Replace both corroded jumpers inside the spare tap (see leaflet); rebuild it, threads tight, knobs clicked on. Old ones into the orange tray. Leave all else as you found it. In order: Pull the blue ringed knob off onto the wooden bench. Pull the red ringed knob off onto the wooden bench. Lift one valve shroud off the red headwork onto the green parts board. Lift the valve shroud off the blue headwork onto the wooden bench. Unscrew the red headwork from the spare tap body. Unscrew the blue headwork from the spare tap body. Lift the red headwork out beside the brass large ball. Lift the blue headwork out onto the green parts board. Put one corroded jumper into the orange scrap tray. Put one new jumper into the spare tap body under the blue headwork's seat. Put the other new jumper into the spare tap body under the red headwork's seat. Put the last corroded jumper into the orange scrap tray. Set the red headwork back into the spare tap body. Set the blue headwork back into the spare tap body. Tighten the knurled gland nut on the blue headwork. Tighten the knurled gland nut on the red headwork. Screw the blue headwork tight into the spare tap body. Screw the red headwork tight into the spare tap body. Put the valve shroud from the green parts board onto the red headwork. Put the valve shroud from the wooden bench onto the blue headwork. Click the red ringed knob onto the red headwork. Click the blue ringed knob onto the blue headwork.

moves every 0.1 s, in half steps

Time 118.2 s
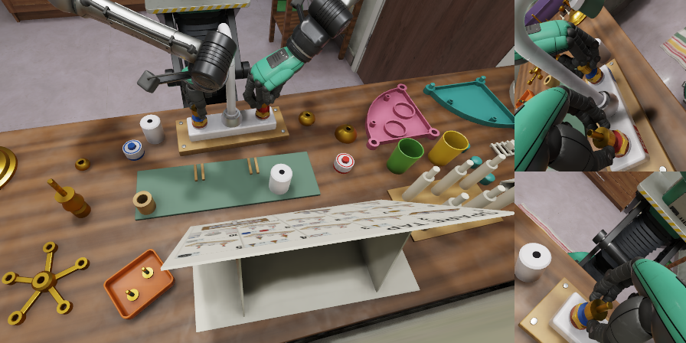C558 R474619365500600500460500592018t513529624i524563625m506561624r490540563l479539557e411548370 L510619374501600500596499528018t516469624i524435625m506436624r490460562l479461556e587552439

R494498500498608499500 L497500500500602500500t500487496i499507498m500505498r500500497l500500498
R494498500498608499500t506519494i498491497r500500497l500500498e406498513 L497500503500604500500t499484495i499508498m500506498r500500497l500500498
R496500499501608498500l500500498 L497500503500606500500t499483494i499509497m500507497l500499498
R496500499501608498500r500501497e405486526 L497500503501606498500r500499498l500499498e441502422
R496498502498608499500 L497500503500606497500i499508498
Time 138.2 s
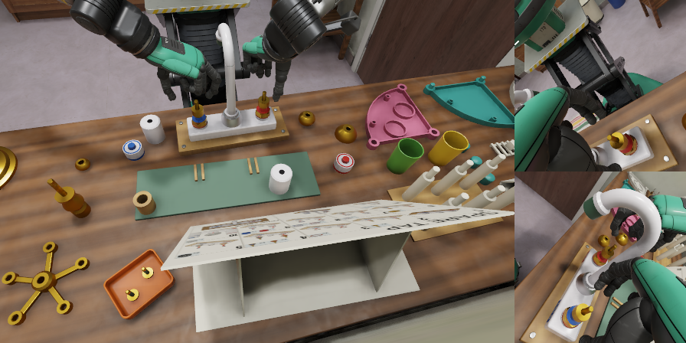C558 R470606365500600500597500523060t515510624i524584625m506584625r490540565l478540558e370539383 L513604370500600500532500405060t515490624i524416625m506415625r490460566l479461560e567547411

R437508493500516500500e450506539 L531528419500454500500
R436522494500520500500l500499501e449512543 L521538409500446500500
R436532497500524500500 L509542404500438500500
R439540500502528501500 L503540402498434499500
R445550502502534501500 L501538402498434499500
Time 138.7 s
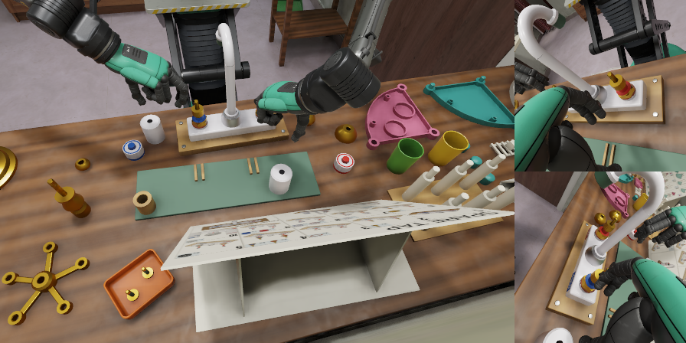C558 R453612363500600500600500503060t515509624i524584625m506584625r490540566l478539560e357542395 L517613347500600501574501433060t515491624i524416625m506415625r490460566l479461560e558553405

R452552503499536502500l501500500 L504536410496438499500
R462548504499532502500 L508536433496448499500e466516484
R473538503500526500500 L511530457497464500500e478510492
R487520502 L507518480498482499500
L502508494498494499500
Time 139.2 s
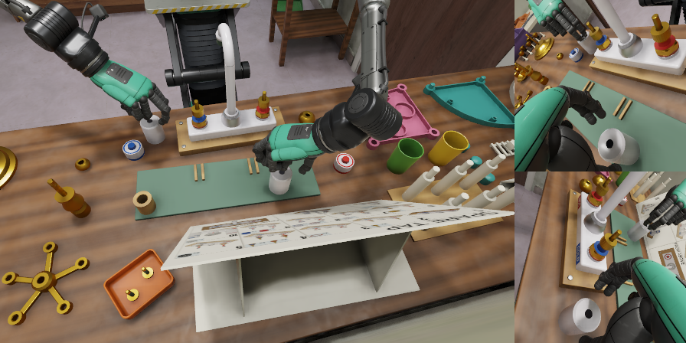C558 R444623364500600500598500478060t515509624i524584625m506584625r490540566l479539560e350546403 L519621332500600501594501466060t515491624i524416625m506415625r490460566l479461560e549558400

hold
hold
R503512500 L494512498
R504528498 L491528495
R504538498 L493540496
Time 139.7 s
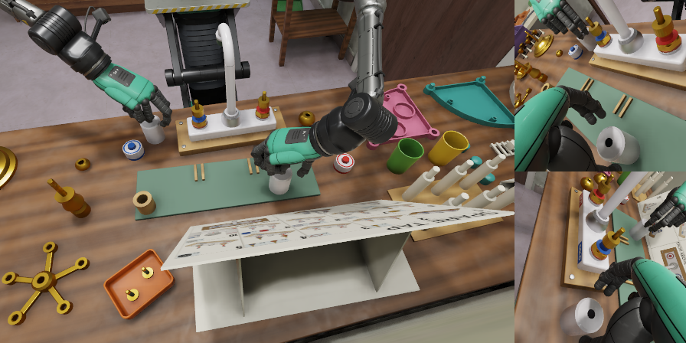C558 R445626364500600500598500478060t515509624i524584625m506584625r490540566l479539560e351547402 L518623331500600500594500467060t515491624i524416625m506415625r490460566l479461560e547559400

R501536498t500503500i500498500m500497500e508520491 L497540497t500498500i500503500m500503500
R502526501t501507500i499496500l500500499 L500528500498498499500t500493500m500502500r500500499
R500512500500498500500t500502500i500498500m500498500l500501500 L500512500t500496500i500502500r500499500
R500502500498500499500t500504500i500495500m500495500l500500501 L500504500500500500500t500495500i500505500m500505500r500499500
R500500500498504499500t500504500i500495500l500500501 L500500500500504500500t500496500i500505500r500500501
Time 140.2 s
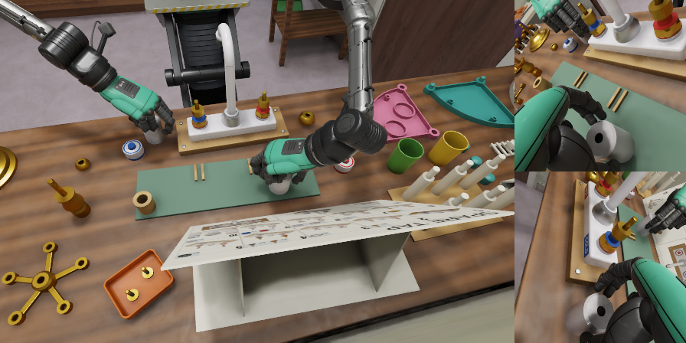C558 R445631364500600500598500479053t515513624i524581625m506582625r490540566l479539559e352549400 L518630331500600500595500468053t515486624i524418625m506417625r490460566l479461560e543562399

R499500502500504500500i500495500m501495500 Li500505500m500505500
Rt500504500i500495500m501495500 L500498500500502500500t500497500i500505500m500504500
Rt500504500i500495500m500496500 Lt500497500i500505500m500504500
Ri500495500m500496500 Lt500497500i500505500m500504500
Rt500501500i500499500m500499500 Lt500502500i500499500m500504500
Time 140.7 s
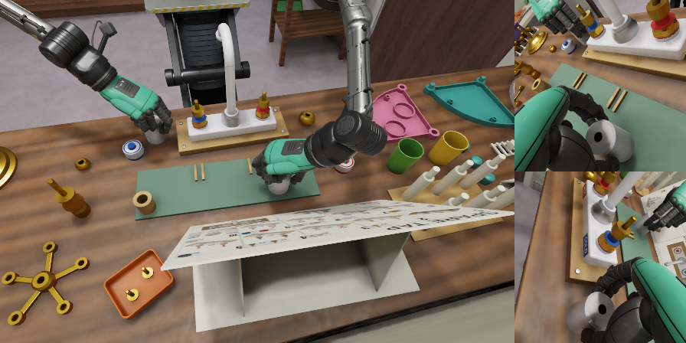C558 R445631364500600500597500477042t515518624i524574625m506575625r490540566l479539560e352549400 L518630331500600500594500466042t515482624i524426625m506425625r490460567l479461560e542562399

Rt501512498i499496499m500495499r500500499l500500498 Li500499500m500504500
R500498500t502523495i499491498m499491497r500500497 Lt500493500i500504500m500502500r500500499
R500488500t502529492i499487497m499487496l501500497 Lt501480497i499510498m500505498r500500497l500500498
R503474500t502527493r500500497 L500498500t502470493i498514497m500510496l501500497
R511458502500504500500t502528492i498484496m500485495r500500497l501501497 L499488502t502471492i498514497m500512496r500500497
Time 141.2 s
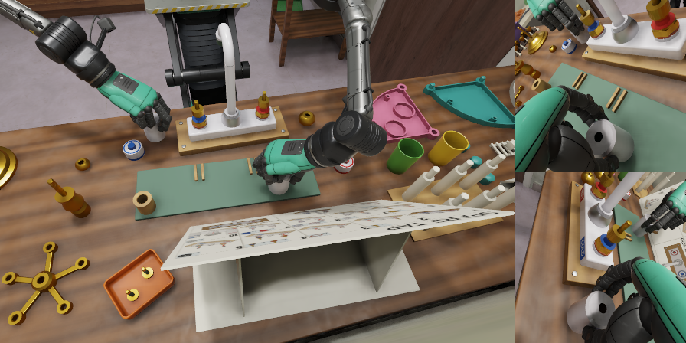C558 R445629364500600500597500477038t515521624i524573625m506573625r490540563l479539557e352549401 L518630331500600500594500466039t515481624i524427625m506427625r490460564l479461558e542562399

R520446504500506500500r500500497 L500474503500498500500t502471492i498516496m500514496r500500497l501499497
R527444502500508500500t502527493i498485497m500486496r500500497l500500498 L499456513500488500500r500500497
R531448504500510500500t502525493i498487497m500487496r500500497l500500498 L499444526500476500500t502473493m500513496r500500497l500500498
R531452504500512500500t502524494m500488497l500500498 L497440543499466502500t502475494i499514497m500511497r500500497l500500498e614460557
R530456505500510500500t502522495i498489498m500490497r500501498l500501498 L493446557500458503500t501478495i499512498m500510497l500500498e611460573
